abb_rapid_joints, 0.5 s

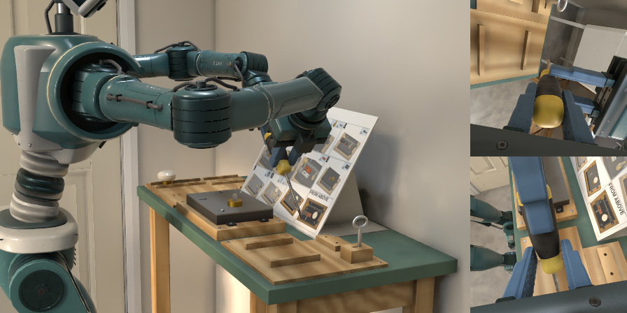R joints 82 77 -79 106 -53 74 114, 409 -259 192, 0 67 -74, 100 1 0, 30. L joints 93 2 -89 85 -77 47 78, 412 -220 217, -4 -71 -71, 0 -71 71, 29. Torso joints 430. Base. Camera -223 -1514 477, 38 90 -20, 92 -39 0
T_ROB_R: MoveAbsJ [82.2,77.1,-79.5,106.4,-53.1,73.6,114.3], vmax, fine, tool0;
T_ROB_R: g_MoveTo 29.9;
T_ROB_L: MoveAbsJ [93.4,2.3,-89.0,84.7,-76.8,47.3,77.8], vmax, fine, tool0;
T_ROB_L: g_MoveTo 28.6;
Set_torso [430.0];
Set_base [0.0,0.0,0.0];

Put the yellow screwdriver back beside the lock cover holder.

T_ROB_R: g_MoveTo 13.5;
T_ROB_L: MoveAbsJ [93.5,2.3,-89.1,84.7,-77.0,47.1,78.4], vmax, fine, tool0;
T_ROB_L: g_MoveTo 43.6;
Set_base [-0.1,0.2,0.0];
